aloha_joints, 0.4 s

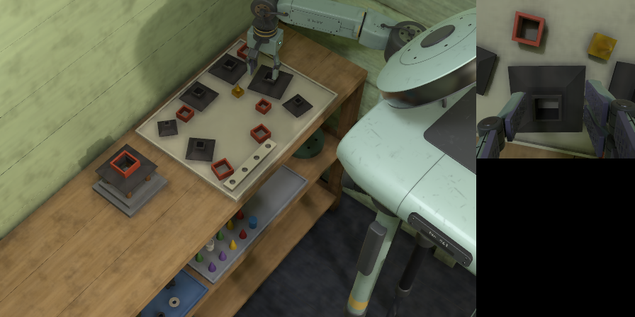R joints 69 94 -86 98 -85 93 -80, 719 -178 840, 0 0 -100, 94 34 0, 56. Torso joints 612. Base. Camera -179 793 2247, 42 -41 -81, -70 -71 -1
[1.205, 1.649, -1.499, 1.707, -1.483, 1.626, -1.405, 0.47, 0.612, 0.000, 0.000, 0.000]

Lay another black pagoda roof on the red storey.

[1.238, 1.617, -1.512, 1.672, -1.520, 1.620, -1.486, 0.47, 0.613, 0.000, 0.000, 0.000]
